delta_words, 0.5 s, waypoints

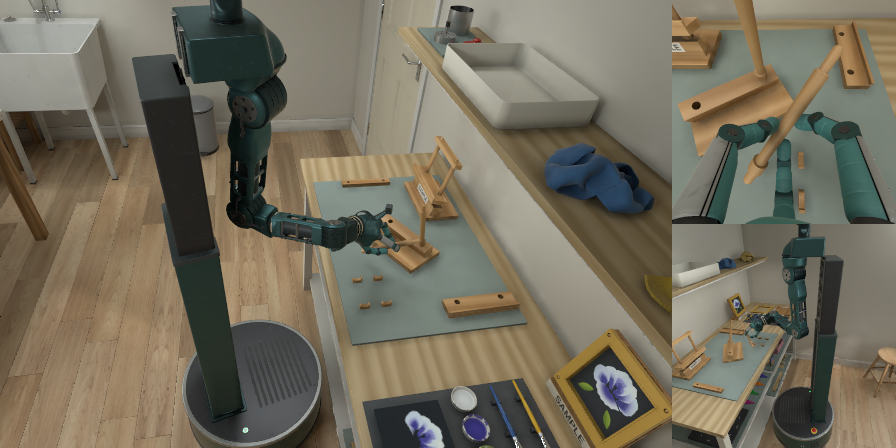R 217 911 950, 71 68 18, -15 39 -91, 24, tips 0 -15 153, 20 11 152, -20 11 153. Base. Camera 1035, 4 66 75, 100 -6 0

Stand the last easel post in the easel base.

R left 10 up 34 away 70 tipnear 1 ccw 18 tipright 29 close 15t500522488i496498499m508496497 B500500500
